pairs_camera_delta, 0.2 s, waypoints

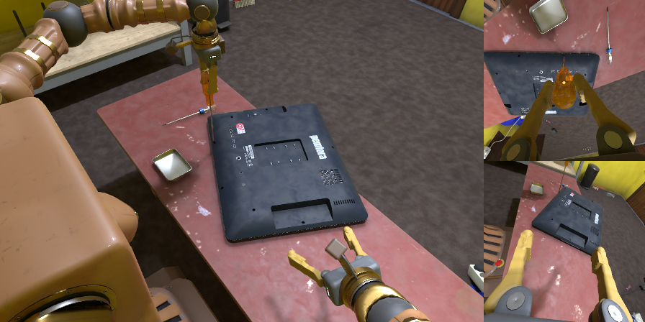R 148 160 701, -28 -30 91, 92 -34 17, 100. L -86 -205 997, 1 68 74, -43 -66 61, 31. Camera 846, -1 -68 -74

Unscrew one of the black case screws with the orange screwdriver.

R: position x=+0 y=+0 z=+0 rotation rx=+0.0 ry=+0.0 rz=-0.1 | L: position x=-2 y=+0 z=-1 rotation rx=+0.2 ry=+6.3 rz=+6.2 grip=-9
